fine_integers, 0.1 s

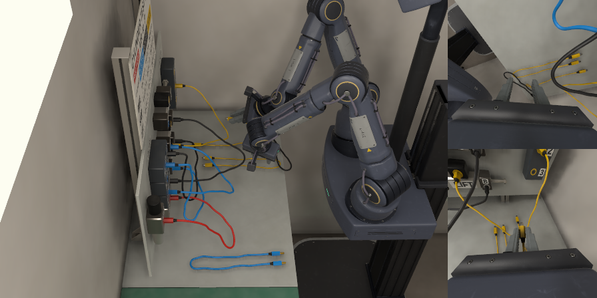R 487 -188 180, 71 -32 -63, -20 -94 26, 13. L 397 -21 152, -11 -41 -91, 90 -44 9, 40. Base. Camera 554 1254 1466, -2 -71 -71, -100 2 0
48691,-18788,17981,25751,-1186,11391,1337,39688,-2067,15222,23961,14650,-4539,3963,0,0,0

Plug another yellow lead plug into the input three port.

49283,-18923,23598,25376,-1287,11142,36,40220,-3456,14329,23010,15079,-5025,3963,14,-1,1
